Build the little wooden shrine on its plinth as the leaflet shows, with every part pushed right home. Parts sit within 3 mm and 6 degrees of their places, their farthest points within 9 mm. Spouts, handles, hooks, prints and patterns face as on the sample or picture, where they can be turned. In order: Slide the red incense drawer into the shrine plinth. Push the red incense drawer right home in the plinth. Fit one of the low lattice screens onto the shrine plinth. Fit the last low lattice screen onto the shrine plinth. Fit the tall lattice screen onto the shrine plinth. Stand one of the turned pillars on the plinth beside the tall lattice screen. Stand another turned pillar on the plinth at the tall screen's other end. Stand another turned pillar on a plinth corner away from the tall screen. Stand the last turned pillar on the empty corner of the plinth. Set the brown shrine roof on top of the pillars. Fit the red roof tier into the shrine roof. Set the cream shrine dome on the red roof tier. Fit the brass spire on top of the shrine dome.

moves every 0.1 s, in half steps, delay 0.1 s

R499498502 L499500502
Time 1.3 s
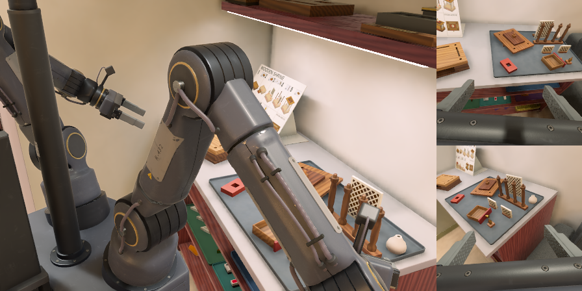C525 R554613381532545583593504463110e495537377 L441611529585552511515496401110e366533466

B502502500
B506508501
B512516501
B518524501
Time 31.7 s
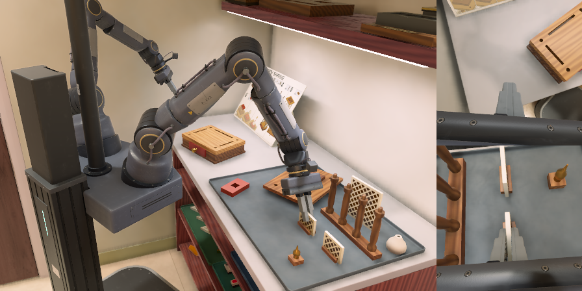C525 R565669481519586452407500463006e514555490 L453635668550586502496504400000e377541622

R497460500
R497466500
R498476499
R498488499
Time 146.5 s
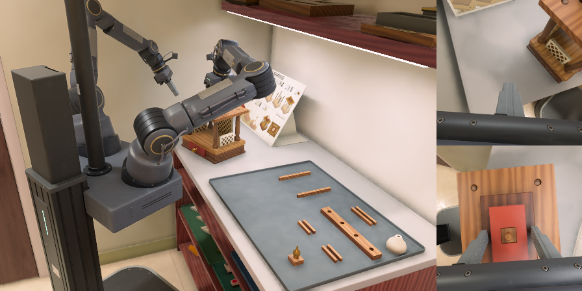C525 R494626620478594526576500565068e528579530 L453635668550586502496504400000e376541621

R502468497500502500500
R509470495502508501500
R519476489503516502500
R531484484503524502496
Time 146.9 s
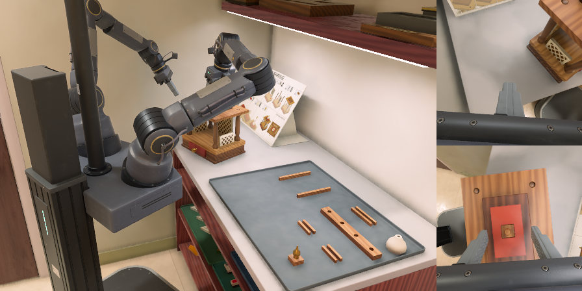C525 R495620619478594527579500562068e527576529 L453635668550586502496504400000e376541621

R540490478504532501500
R546494475506536502500
R551496471508538503500
R552498473506538502500
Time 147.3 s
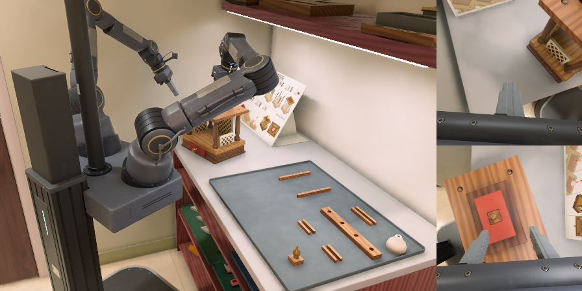C525 R504618615484592535591500541064e527572519 L453635668550586502496504400000e376541621

R552500470506538502500
R552502470506536502500
R552504467506536499500e495490452
R553506466506538499500
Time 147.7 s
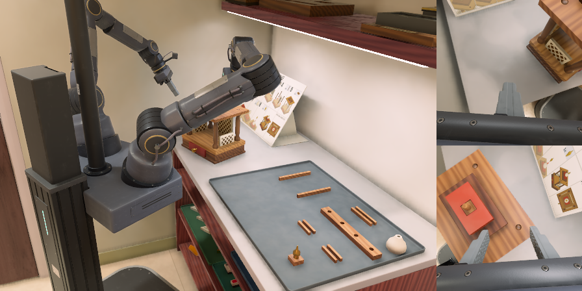C525 R516618609494590543599500514064e526569507 L453635668550586502496504400000e376541621

R554506464506538499500
R557508461503538500500
R558510459503536500500
R559510458504536498500
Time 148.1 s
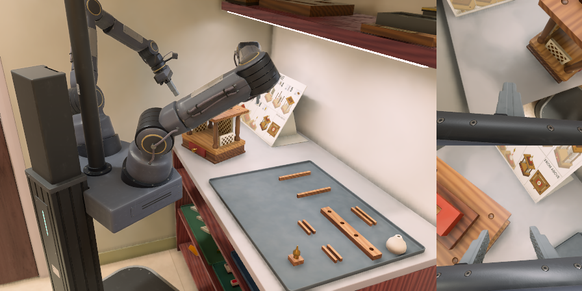C525 R527620602506589546599500488064e524566497 L453635668550586502496504400000e376541621

R560512453504538498500
R560512451504538498500
R560514448504538498500
R561516446502538497500e483488473
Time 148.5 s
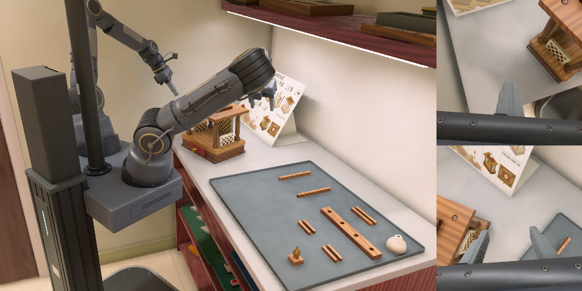C525 R542623591521587545591500458064e519561489 L453635668550586502496504400000e376541621

R562516442501538498500
R563518440501538498500
R564518436502538497500
R562518435502538497500
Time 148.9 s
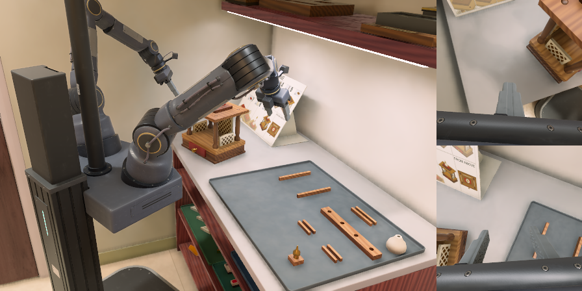C525 R556627578534586538575500433064e515558484 L453635668550586502496504400000e376541621

R561520433501538498500
R563522430501538498500
R563522427500538497500e499504489
R564524420498538499500
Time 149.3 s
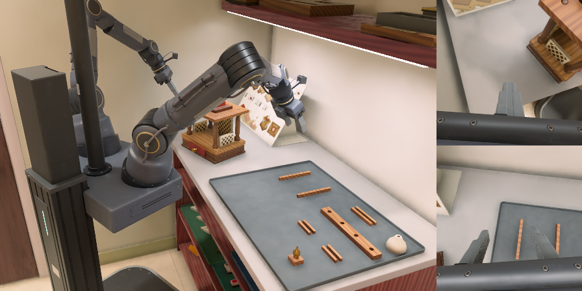C525 R570632564544585528553500415064e512556481 L453635668550586502496504400000e376541621

R559526419500538500500
R560526415501538498500
R559526414500538497500
R560528409500538497500
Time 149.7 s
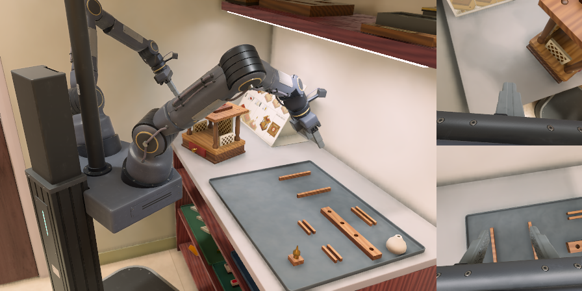C525 R584638546551585514526500403064e512558479 L453635668550586502496504400000e376541621

R555526408500538497500e512520489
R554526407500538497500
R552528403498538499500
R550526402498536499500
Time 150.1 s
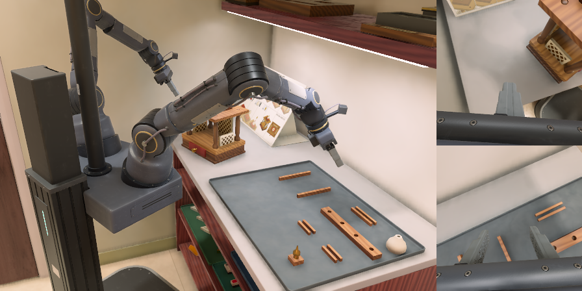C525 R597645525554584498497500400064e514562476 L453635668550586502496504400000e376541621

R547526402500536497500
R545526402500538497500
R543524398500538497500
R540522399498538496500e519536489
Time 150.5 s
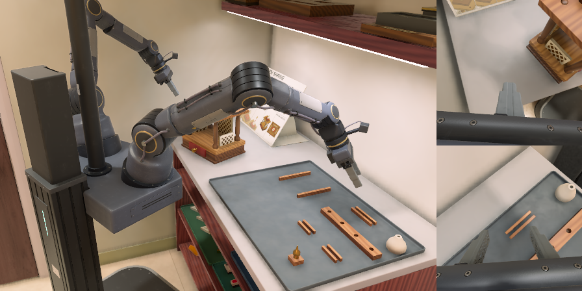C525 R608651504552584483469500405064e518567475 L453635668550586502496504400000e376541621

R536520401497536495500
R533518401497536495500
R529516403497538495500
R527516402497538495500
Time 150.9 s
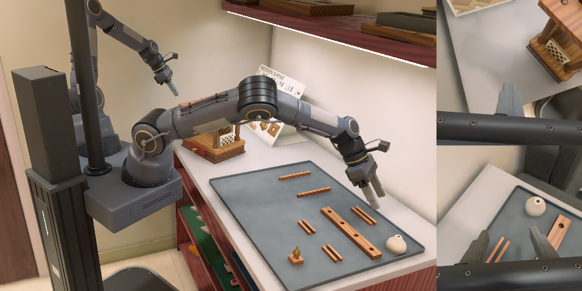C525 R616656481547582468444500417064e522575473 L453635668550586502496504400000e376541622

R524516409497534495500
R518516420497532495500
R511516442495524496500
R505514465497514498500
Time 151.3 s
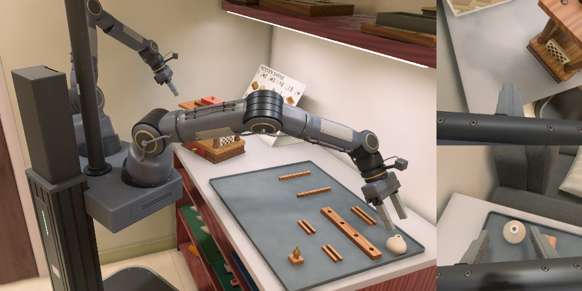C525 R621660463540580454425500434064e526584473 L453635668550586502496504400000e376541622

R501506486
hold
hold
hold
hold
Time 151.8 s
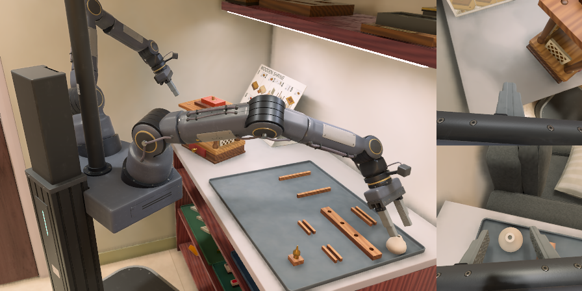C525 R622662460539579452422500437064e527587474 L453635668550586502496504400000e376541622

hold
R497496500
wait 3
R497506500
R497518500
R497530500
R497540500
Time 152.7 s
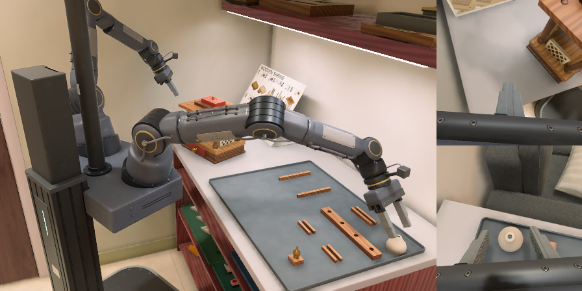C525 R622664460539579452422500437064e528588474 L453635668550586502496504400000e376541622

R497542500
R497538500
R497528500
R497522500
